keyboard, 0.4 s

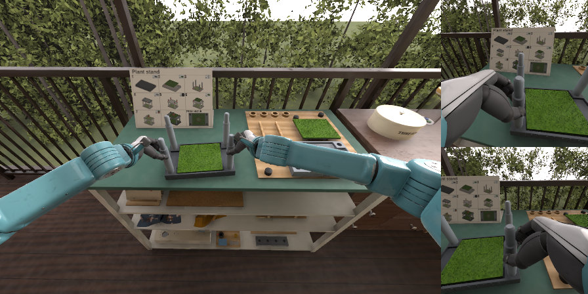R 40 423 436, -62 75 23, 34 -1 94, 22, tips 16 27 124, 24 64 125, 6 64 126. L -202 425 414, 54 77 33, 50 1 -87, 22, tips 15 -28 124, 24 -65 125, 7 -65 125. Base. Head 0 44. Camera 559, 0 69 72, 100 0 0

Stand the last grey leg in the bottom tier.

R> d1 r2 z6 thumb 0 -13 2 index 1 8 2 middle 1 9 2 L> a1 r2 z5 thumb -1 11 2 index 1 -8 1 middle 0 -7 2
